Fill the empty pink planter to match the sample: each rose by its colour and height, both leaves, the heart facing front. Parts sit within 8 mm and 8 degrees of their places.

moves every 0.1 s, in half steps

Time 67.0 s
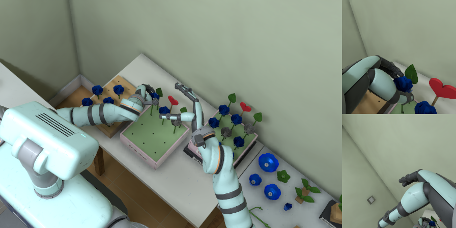C561 R526736388410510542541488590081t513490603i518589604m503590605e578777291 L520833450562575523535500406037t512490604i517440606m503442605e428818409

L505500503
L502502504
L499502502
L497502501
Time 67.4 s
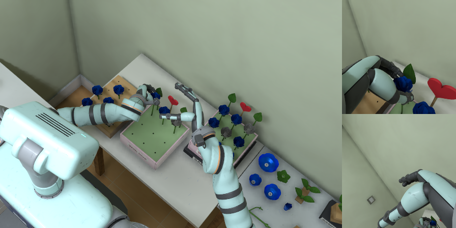C561 R526736388410510542541488590081t513490603i518589604m503590605e578777291 L521834450562575523535500406036t512490604i517440606m503442605e429817409

L497504501
L497504501
L497504501
hold
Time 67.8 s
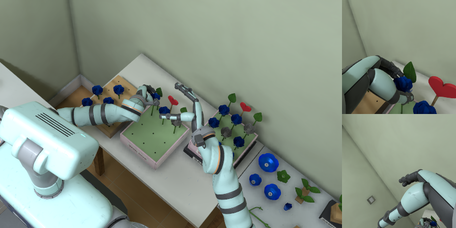C561 R526736388410510542541488590081t513490603i518589604m503590605e578777291 L521836450562575523535500406036t512490604i517440606m503442605e429817409

hold
Lt500497500i500502499m500501500
hold
L497498498
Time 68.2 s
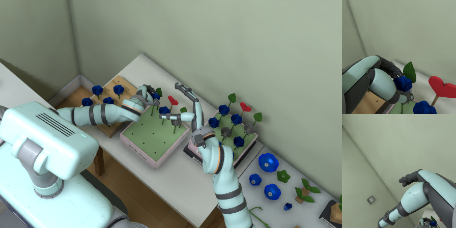C561 R526736388410510542541488590081t513490603i518589604m503590605e578777291 L521836450562575523535500406035t512489605i517441605m503442605e429817409

L495506497501500498500m500501500
L493516496
L491524495502500497500e489502503
L493526496
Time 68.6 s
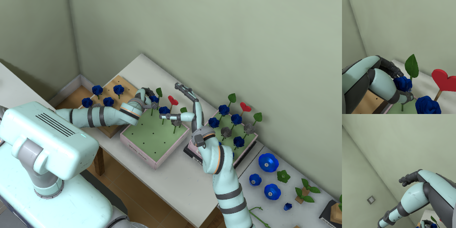C561 R526736388410510542541488590081t513490603i518589604m503590605e578777291 L520840450564573525535501406035t512489605i517441605m503443605e427818409

L495522497502500497500
L497518498501500498500e498506487
L498512499e502508485
L498506499t500498500e503506488
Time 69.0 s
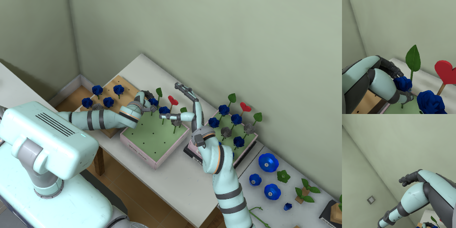C561 R526736388410510542541488590081t513490603i518589604m503590605e578777291 L519844450564573525535501406035t512489605i517441605m503443605e426819407

Lt500499500i500501500
Lt500501500i500499500m500499500
Lt500502500i500498500m500498500
Lt500502500i500498500m500497500
Lt500503500i500497500m500497500
Lt500505500i500493500m500493500
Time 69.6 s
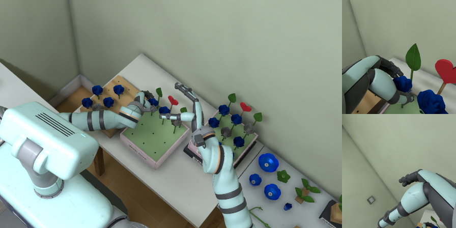C561 R526736388410510542541488590081t513490603i518589604m503590605e578777291 L519845450564573525535501406040t512492605i517438605m503440605e426820406

Li500491500m500489500
Lt500501500
Lt500498500
hold
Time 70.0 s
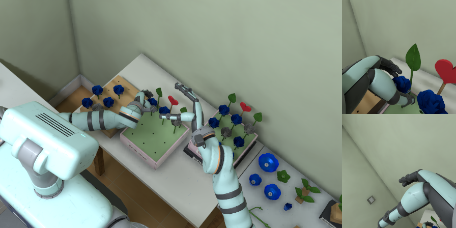C561 R526736388410510542541488590081t513490603i518589604m503590605e578777291 L519844450564573525535501406051t512493605i517430605m503429605e426820406

hold
hold
L487486495t500501500i500498500m500498500
L475474492
L463468492
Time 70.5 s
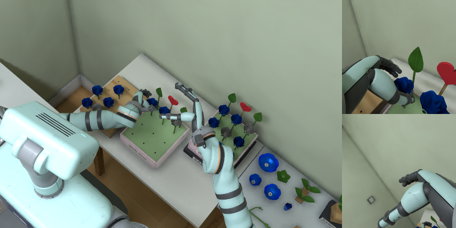C561 R526736388410510542541488590081t513490603i518589604m503590605e578777291 L517842449564573525535501406053t512493605i517428605m503428605e424820405

L453466493
L435478508502500501500
L420494526501500503500e432496514
L416504537501500503500e423488520
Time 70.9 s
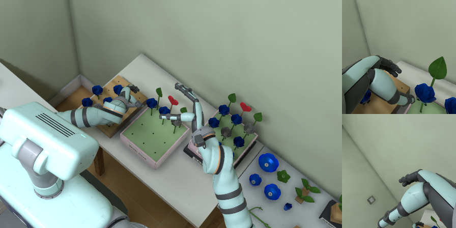C561 R526736388410510542541488590081t513490603i518589604m503590605e578777291 L504838451563573525535502406054t512494605i517428605m503427605e412821406

L416512541502500504500e424484519
L418514542501498505500e425480517
L420516542
L430516538501500503500
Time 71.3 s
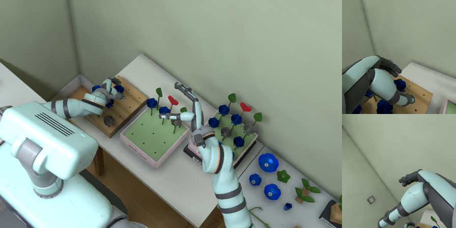C561 R526736388410511542541488590081t513490603i518589604m503590605e578777292 L485841460561575526535503406054t512494605i517428605m503427605e395817409

L442516531
L465518524501500503500
L487516518e494490510
L497510510
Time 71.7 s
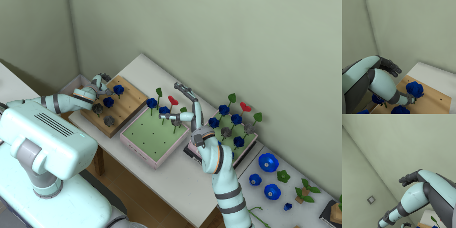C561 R526736388410511542541488590081t513490603i518589604m503590605e578777292 L477846466560576526535504406054t512494605i517428605m503427605e388814411

hold
hold
hold
L511510502
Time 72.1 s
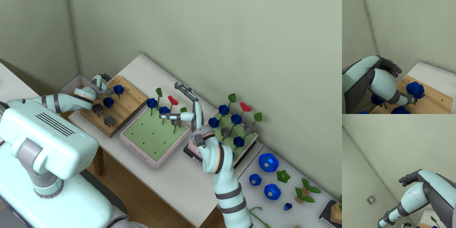C561 R526736388410511542541488590081t513490603i518589604m503590605e578777291 L477846467560576526535504406054t512494605i517428605m503427605e388814411

L522524506
L527530509
L529530510t500498500i500503500m500503500
L523526509502500501500t500495500i500505500m500505500
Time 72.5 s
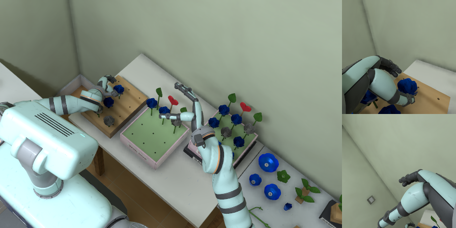C561 R526736388410511542541488590081t513490603i518589604m503590605e578777292 L483853469560576526535504406053t512494605i517428605m503428605e395816411

L516518505i500505500m500505500
Lt500496500i500505500m500505500e510500506
Lt500496500i500505500m500505500
Lt500496500i500505500m500505500
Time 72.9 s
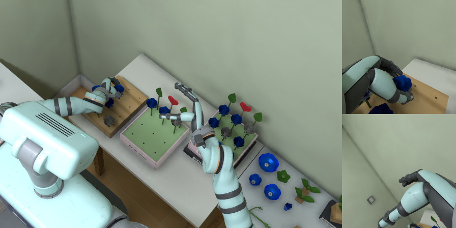C561 R526736388410511542541488590081t513490603i518589604m503590605e578777292 L485856469560576526535505406041t512488605i517435605m503434606e397816412

Lt500496500i500505500m500506500
Lt500501500i501500500m500506500
Li500499500m500506500
L498498499t501497500i500502500m500501500
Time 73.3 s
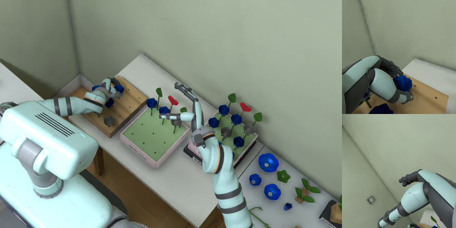C561 R526736388410511542541488590081t513490603i518589604m503590605e578777292 L485856470560576526535505406038t512489605i518436605m503440606e397816412

Lt501493499i500504499m500500499
L498494499t501494499
L497480501t500496500i500502500
L499462502499498497500
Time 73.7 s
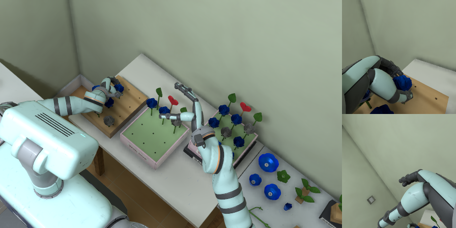C561 R526736388410511542541488590081t513490603i518589604m503590605e578777292 L485854470560576526535505406036t513487604i518437605m503439605e397816412

L500442500t500498500e494490510
L500428496500500500500
L511434485
L526450471
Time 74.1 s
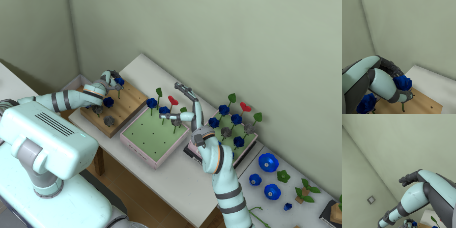C561 R526736388410511542541488590081t513490603i518589604m503590605e578777291 L486841469560575526535504407036t513487605i518438605m503440605e397815413

L547466451e545518487
L565480431t499498500e562526476
L572490424i500501500e572528468
L573494422e574524464
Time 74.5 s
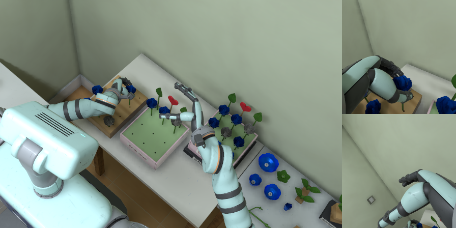C561 R526736388410511542541488590081t513490603i518589604m503590605e578777292 L499836455560575527536504407036t512487605i518438606m503440605e410820408

L573492422t500498500e575518463
L570492423e574512460
L570494423e575508458
L572492424e575502458
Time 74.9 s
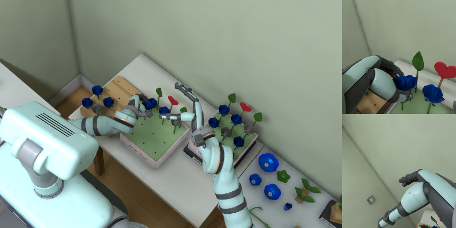C561 R526736388410511542541488590081t513490603i518589604m503590605e578777292 L516835438560575527536505407036t512487605i518438606m503440605e426823399

L569494425e572498459
L564494429500500500500e567492460
L553500441e556488472
L540504454e542484492
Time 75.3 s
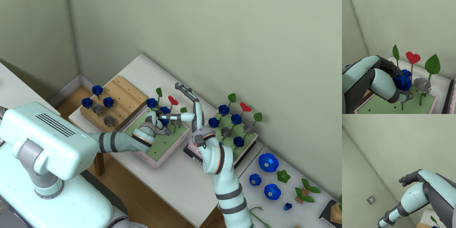C561 R527736388410510542541488590081t513490603i518589604m503590605e578777292 L531835423560576527536505407036t512487605i518438606m503440605e441822391

L521516475e521490503
L505524491t501499500e504496505
L498516499
hold
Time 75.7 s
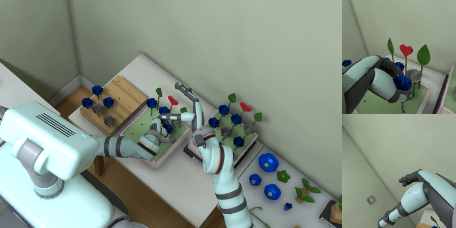C561 R526736388410510542541488590081t513490603i518589604m503590605e578777292 L534839420560575527536505407036t512487605i518438606m503440605e443820391

hold
hold
L499498497
L502500497
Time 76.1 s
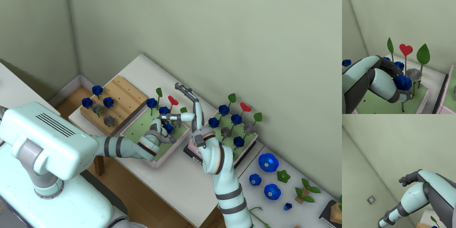C561 R526736388410510542541488590081t513490603i518589604m503590605e578777291 L534840419560575527536505407036t513487605i518438606m503440605e443820391

L501500498
L498500499
L497502501
L496504502
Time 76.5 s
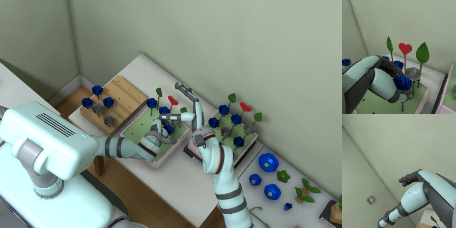C561 R526736388410510542541488590081t513490603i518589604m503590605e578777292 L535841419560575527536505407036t513487605i518438606m503440605e444820391

L497504501
L496504500
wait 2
L498498499
hold
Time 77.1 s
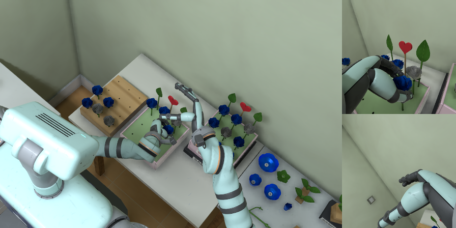C561 R526736388410510542541488590081t513490603i518589604m503590605e578777292 L535842419560575527536505407036t513487605i518438606m503440605e443820391

L497498501
L496506500499500497500
L494518499500500496500
L491524499501500494500
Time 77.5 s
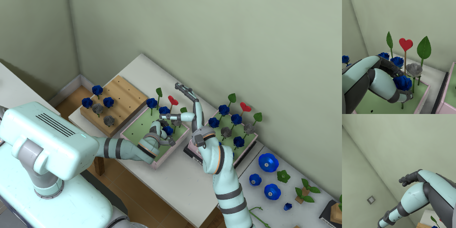C561 R526736388410510542541488590081t513490603i518589604m503590605e578777292 L534845419561574527536504407035t513487605i518438606m503440605e442821391

L491526499500500493500t500498500
L494524499
L496518500e500498507
L498512499t499499500
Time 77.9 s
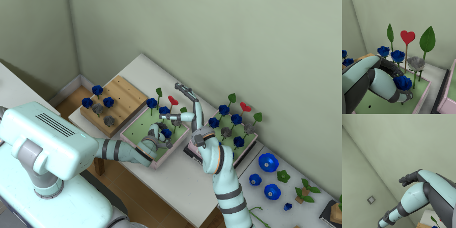C561 R526736388410510542541488590081t513490603i518589604m503590605e578777292 L534850419563573527536503407035t513487605i518438606m503440605e441821392

L497506501
Lt500499500
Lt501500500i500499500m500499500
Lt501501500i500498500m500498500
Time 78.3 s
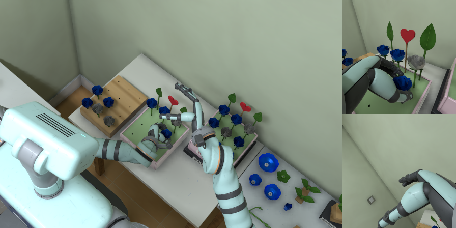C561 R526736388410510542541488590081t513490603i518589604m503590605e578777291 L534851419563573527536503407036t513487605i518437606m503439605e441821392

Lt500503500i500497500m500497500
Lt500503500i500497500m500497500
Lt500506500i500494500m500493500
L498498499t500504500i500494500m500493500
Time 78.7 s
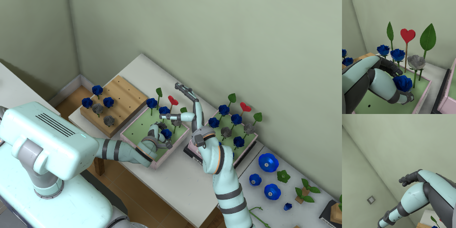C561 R526736388410510542541488590081t513490603i518589604m503590605e578777291 L534851419563573527536503407046t513491605i518432606m503433605e441821392

Lt500502500
Lm500497500
hold
hold
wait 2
